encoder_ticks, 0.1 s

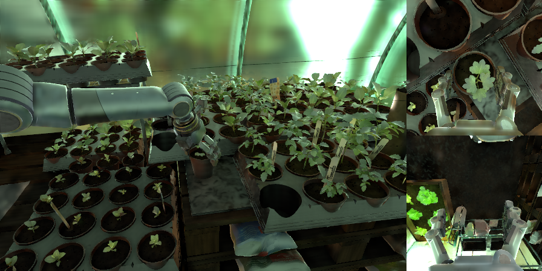R joints 30 0 86 0 -115 0, 516 -241 999, 0 0 -100, 0 100 0, 104. L joints 21 34 58 15 -62 -139, 507 626 886, 28 36 -89, 80 -60 1, 81. Torso joints 603. Camera 435 -2 1268, 11 89 -45, 99 -14 -4
2385,2048,3024,2048,738,2048,104,2288,2438,2705,2221,1343,464,81,603

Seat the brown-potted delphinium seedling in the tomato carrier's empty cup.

2384,2048,3025,2048,738,2048,104,2287,2438,2707,2221,1343,464,76,603
